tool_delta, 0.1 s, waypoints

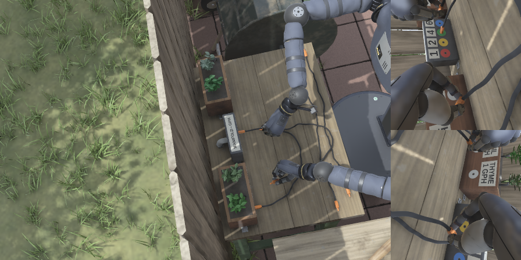R 24 1822 751, -55 80 21, -27 7 -96, 0, tips 12 37 125, 16 56 126, 7 45 63, -10 43 56, -22 42 51. L 49 1825 538, -60 71 -37, 54 1 -84, 0, tips 13 -36 124, 17 -56 126, 7 -45 63, -10 -43 56, -22 -42 51. Base. Camera 1894, -14 91 39, 99 15 0

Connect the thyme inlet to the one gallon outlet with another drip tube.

R498535499488497488500t508531486i506472486m500500501r500500500l500500500 L495485504510503512500t504484494i501514494m500501501r500500500l500500500 B500500500
